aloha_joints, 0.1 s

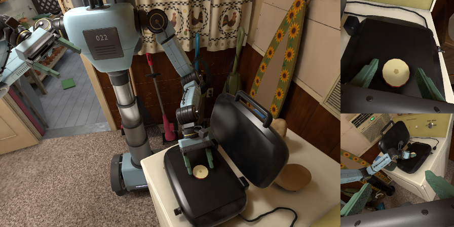R joints 55 44 -25 139 -87 76 25, 328 -75 464, 23 82 -52, 88 -41 -25, 110. L joints 13 28 -17 96 9 -60 -149, 546 329 82, 69 11 -71, 16 -99 0, 76. Torso joints 491. Camera 928 214 702, -76 4 -65, 11 99 -7
[0.230, 0.487, -0.293, 1.671, 0.162, -1.053, -2.599, 0.69, 0.965, 0.768, -0.438, 2.419, -1.521, 1.324, 0.443, 1.00, 0.491]

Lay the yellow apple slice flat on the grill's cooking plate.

[0.237, 0.520, -0.276, 1.792, 0.181, -1.170, -2.591, 0.69, 0.965, 0.768, -0.438, 2.418, -1.520, 1.324, 0.443, 1.00, 0.490]
